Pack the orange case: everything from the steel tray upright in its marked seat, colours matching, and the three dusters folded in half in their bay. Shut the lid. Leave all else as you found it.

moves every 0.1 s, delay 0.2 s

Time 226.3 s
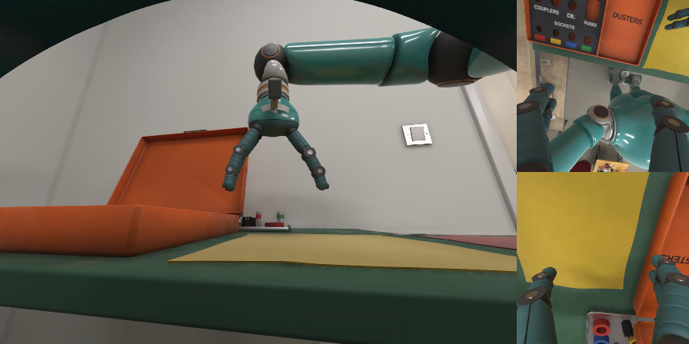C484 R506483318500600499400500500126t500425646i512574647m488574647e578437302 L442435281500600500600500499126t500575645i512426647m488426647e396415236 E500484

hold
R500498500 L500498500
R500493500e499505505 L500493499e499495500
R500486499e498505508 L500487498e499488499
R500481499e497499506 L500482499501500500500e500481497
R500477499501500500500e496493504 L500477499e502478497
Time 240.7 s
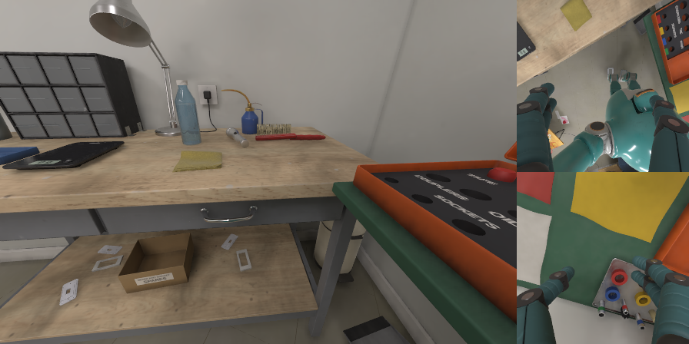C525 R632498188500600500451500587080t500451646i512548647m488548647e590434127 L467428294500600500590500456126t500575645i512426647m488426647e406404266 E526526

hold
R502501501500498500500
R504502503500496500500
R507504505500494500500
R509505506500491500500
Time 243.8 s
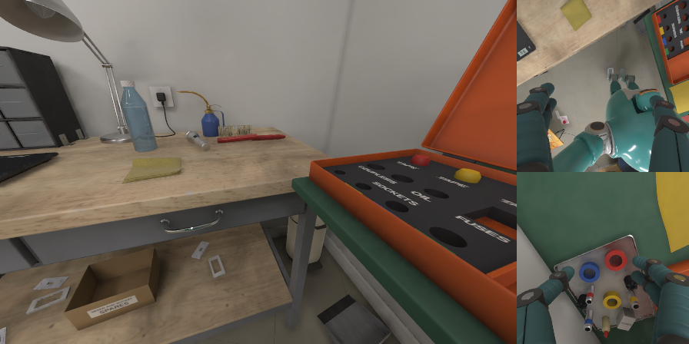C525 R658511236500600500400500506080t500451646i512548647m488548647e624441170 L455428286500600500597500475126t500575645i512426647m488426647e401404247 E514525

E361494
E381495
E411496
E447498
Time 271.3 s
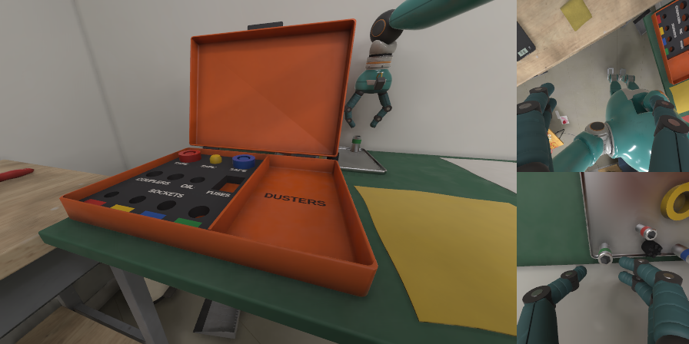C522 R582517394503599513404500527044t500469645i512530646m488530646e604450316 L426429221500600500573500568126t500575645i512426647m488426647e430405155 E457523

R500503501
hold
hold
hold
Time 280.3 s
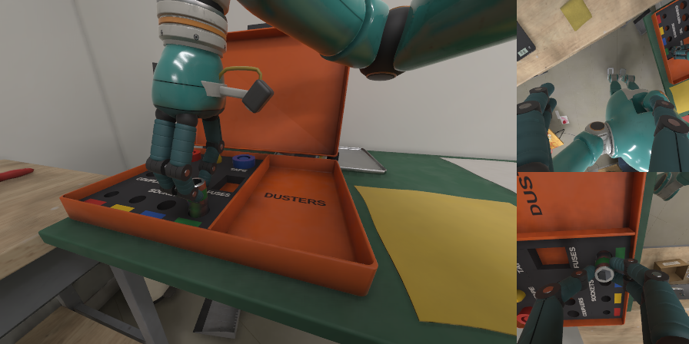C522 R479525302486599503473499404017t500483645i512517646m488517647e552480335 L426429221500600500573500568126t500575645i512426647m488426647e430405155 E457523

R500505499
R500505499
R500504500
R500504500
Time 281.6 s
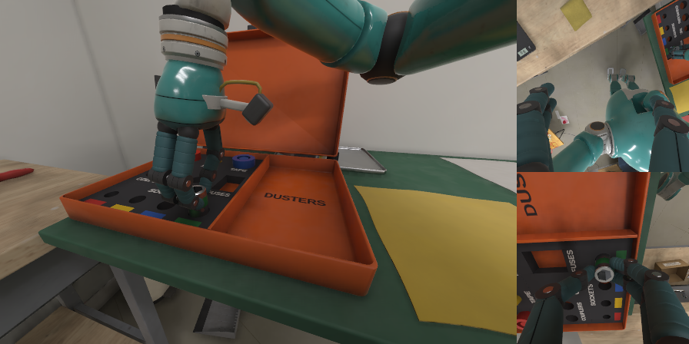C522 R479528302486599503473499404017t500482645i512517646m488517647e552482334 L426429221500600500573500568126t500575645i512426647m488426647e430405155 E457523

Rt500497500i500503500m500503500
Rt500497500i500504500m500504500
Rt500492500i500508500m500509500
Rt500492500i500508500m500508500
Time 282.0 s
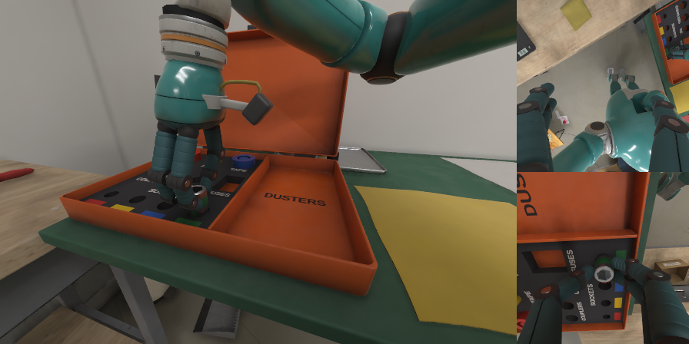C522 R479528302486599503473499404023t500479646i512519646m488519647e552482334 L426429221500600500573500568126t500575645i512426647m488426647e430405155 E457523

hold
hold
hold
hold
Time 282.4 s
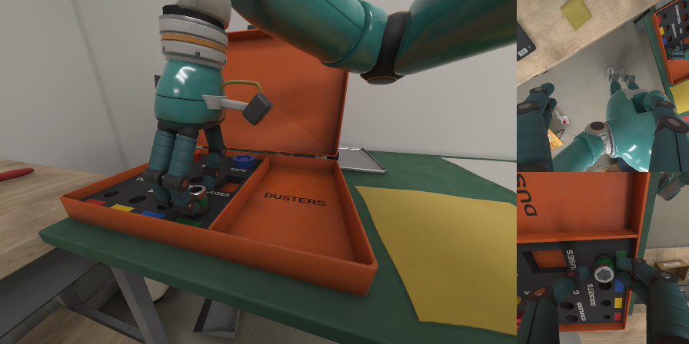C522 R479528302486599503473499404039t500471646i512527647m488527647e552482334 L426429221500600500573500568126t500575645i512426647m488426647e430405155 E457523

hold
R500497500t500492500i500508500m500508500
R500492500t500484500i500516500m500517500
R500484500t500477500i500523500m500523500
R502478501t500474500i500526500m500526500
R509474503500500499500t500480499i500520499m500520499
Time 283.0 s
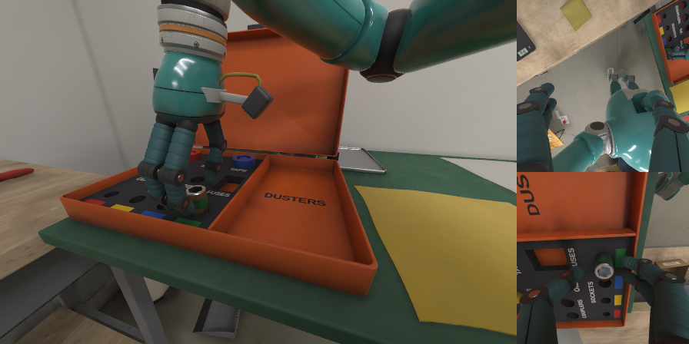C522 R479525302486599503473499404061t500460646i512538647m488538647e552481334 L426429221500600500573500568126t500575645i512426647m488426647e430405155 E457523

R518474505t500489499i500512499
R532482509500501498500
R543493511499502498500
R548498513499502498500
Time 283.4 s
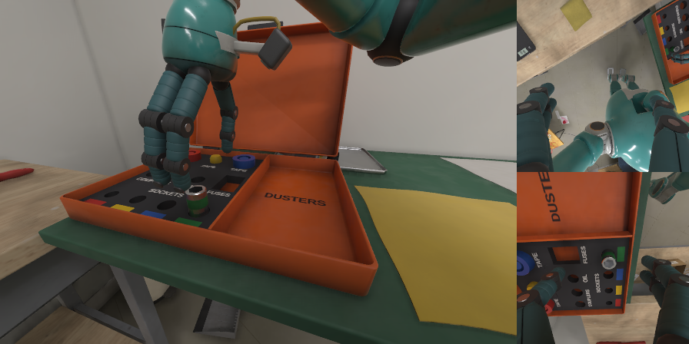C522 R484515303487599504472500404106t500438645i512561646m488561647e555475335 L426429221500600500573500568126t500575645i512426647m488426647e431405155 E457523

R548499513499502497500
R548500513499502497500
R548500513499501497500
R548499513500501497500
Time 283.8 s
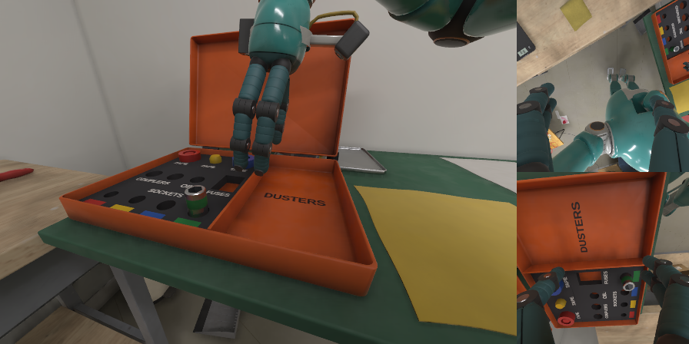C522 R505514309490600503469500405108t500437645i512562646m488562646e577468333 L426429221500600500573500568126t500575645i512426647m488426647e430405155 E457523

R548499513500502497500
R548499513499502498500
R548499513499502498500
R548498514499502497500e523445445
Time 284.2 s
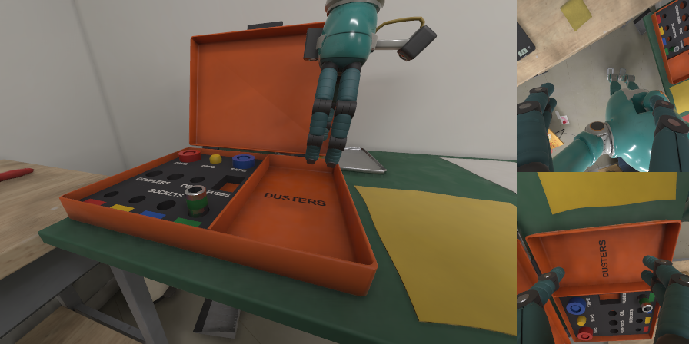C522 R526513314494600502467500406108t500437645i512562646m488562646e601454319 L426429221500600500573500568126t500575645i512426647m488426647e430405155 E457523

R548498514499501497500e515458450
R547499517500501497500
R547500520500502497500
R543501525499502498500
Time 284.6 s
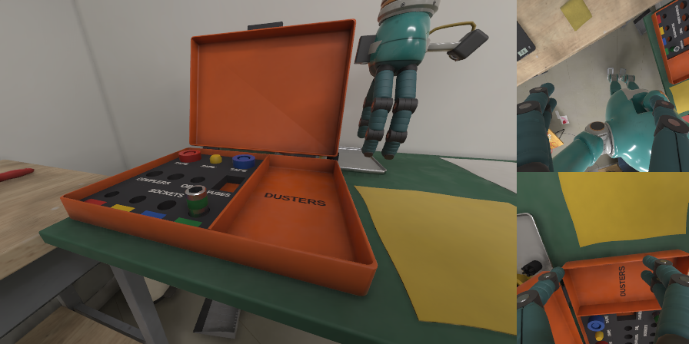C522 R546513321497600501465500406108t500437645i512562646m488562646e613431296 L426429221500600500573500568126t500575645i512426647m488426647e430405155 E457523

R538501531499501498500
R531502537
R526503542
R520504545
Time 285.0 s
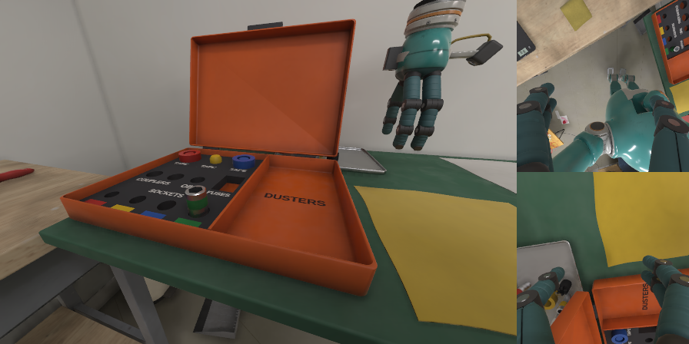C522 R564513333500600500463500407108t500437645i512562646m488562646e614425286 L426429221500600500573500568126t500575645i512426647m488426647e430405155 E457523

R516504546
R513504547
R512504546
R511508542
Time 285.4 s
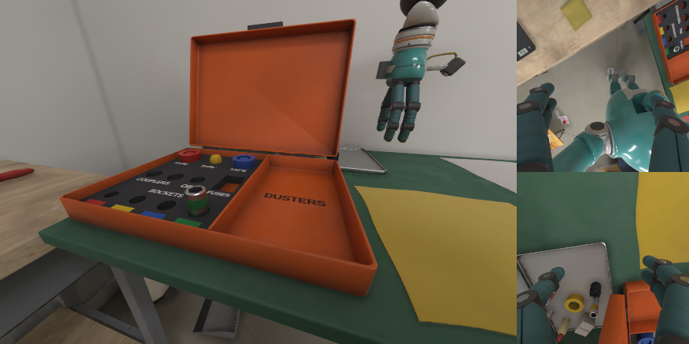C522 R572515352500600500463499407108t500437645i512562646m488562646e614430294 L426429221500600500573500568126t500575645i512426647m488426647e430405155 E457523

R510513536
R508518526501500499500
R505521517
R503521510
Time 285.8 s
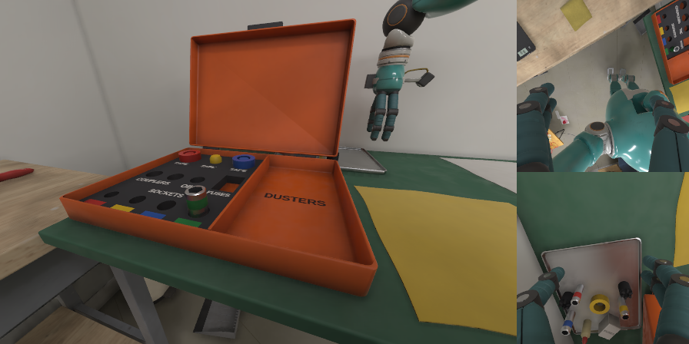C522 R576519369500600500463499407108t500437645i512562646m488562646e611440305 L426429221500600500573500568126t500575645i512426647m488426647e430405155 E457523

R502518506
R501512504
R500507502
R500503501
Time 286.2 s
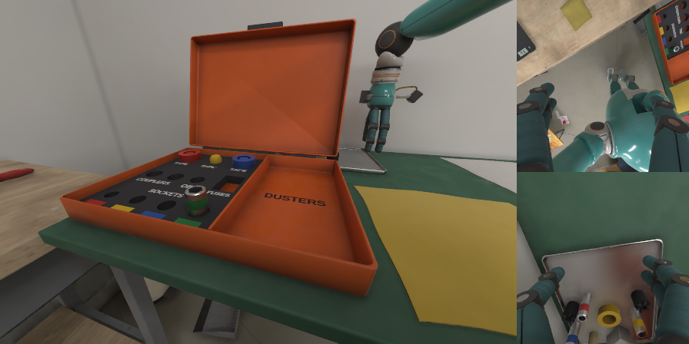C522 R578528373500600500463500407108t500437645i512562646m488562646e610445310 L426429221500600500573500568126t500575645i512426647m488426647e430405155 E457523

R500501500
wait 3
R500501500
R500503500
R500504500
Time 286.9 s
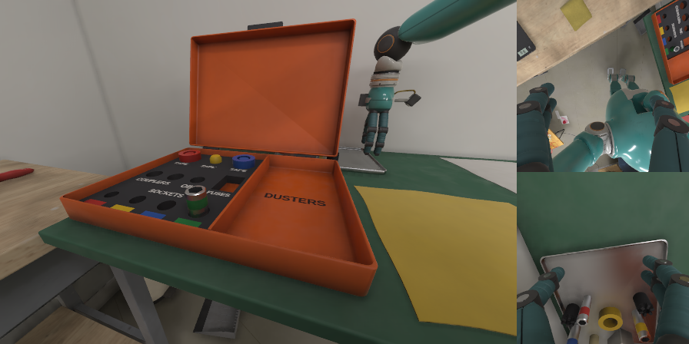C522 R578529374500600500463500407108t500437645i512562646m488562646e609446310 L426429221500600500573500568126t500575645i512426647m488426647e430405155 E457523

R500505500
R500506500
R500506500
R500505500
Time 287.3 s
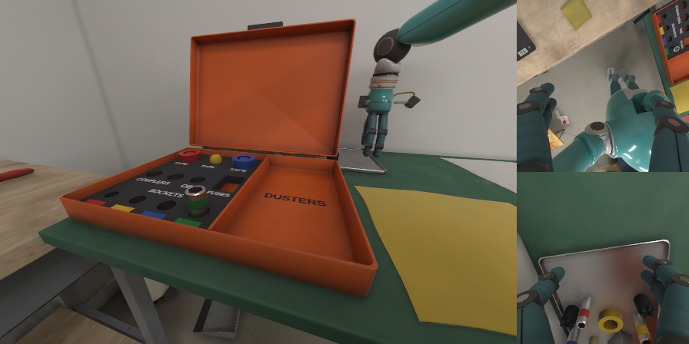C522 R578530374500600501463501407108t500437645i512562646m488562646e609447311 L426429221500600500573500568126t500575645i512426647m488426647e430405155 E457523

R500505500
R500505500
R500505500
R500505500
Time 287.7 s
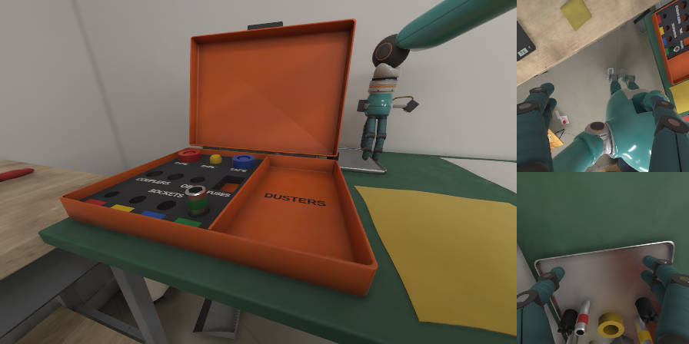C522 R578533374500600500463500407108t500437645i512562646m488562646e609448311 L426429221500600500573500568126t500575645i512426647m488426647e430405155 E457523

R500505500
R500505500
R500505500
R500504500
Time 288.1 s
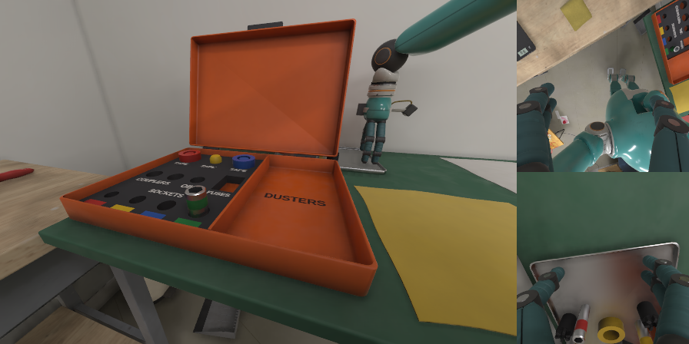C522 R578535374500600500463500407108t500437645i512562646m488562646e609449312 L426429221500600500573500568126t500575645i512426647m488426647e430405155 E457523

R500503500
R500502500
hold
hold
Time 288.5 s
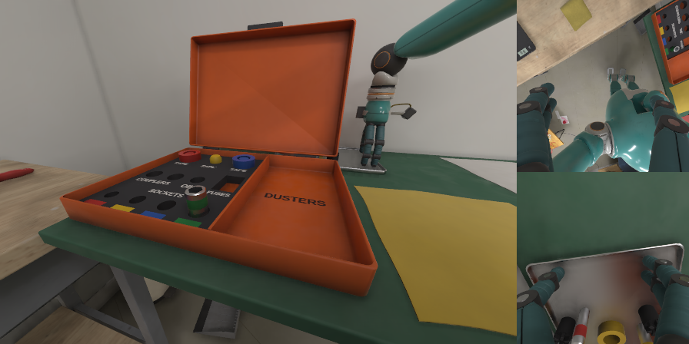C522 R578537374500600500463501407108t500437645i512562646m488562646e609449312 L426429221500600500573500568126t500575645i512426647m488426647e430405155 E457523

hold
R502501499
R504501499
R505500498m500499500
R506500498
R506500499
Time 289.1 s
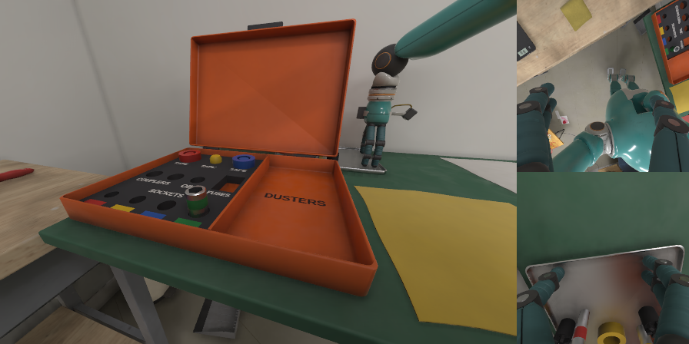C522 R578537374500600500463500407108t500437645i512562646m488563646e609449312 L426429221500600500573500568126t500575645i512426647m488426647e430405155 E457523

R506500499
R508500498
R508500498
R508500498
